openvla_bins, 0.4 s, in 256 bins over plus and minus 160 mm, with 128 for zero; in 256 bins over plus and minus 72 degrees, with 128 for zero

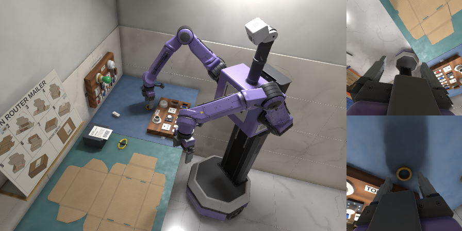R -164 -85 1678, -7 72 69, -42 -65 63, 70. L 39 165 1117, -7 72 69, -50 -63 60, 94. Base. Camera 1162, 7 -72 -69

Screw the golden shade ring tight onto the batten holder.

128 131 131 128 128 128 190 128 128 128 128 128 128 255 128 128 128
